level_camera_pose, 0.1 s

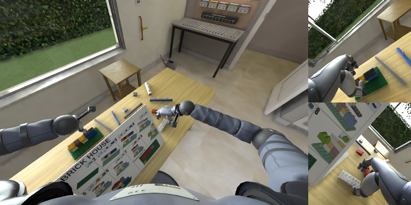R 63 622 349, 0 100 0, -84 0 54, 58, tips 15 11 124, 24 84 126, 6 83 125, -10 40 66, -22 39 59. L -388 552 259, 0 100 0, 76 0 -65, 26, tips 16 -18 106, 16 -76 108, 6 -44 74, -10 -40 66, -22 -39 59. Base. Head 0 52. Camera 697, 0 78 62, 100 0 0
R516655337500600500416500554058t500500500i500500500m500500500r500500500l500500500 L403638315500600500576500435026t500500500i500500500m500500500r500500500l500500500 B500500500 E500500

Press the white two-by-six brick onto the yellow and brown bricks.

R516661337500600500416500554049t500510499i500493499m500496499r500500499l501500499 L403638315500600500576500435027r500500499
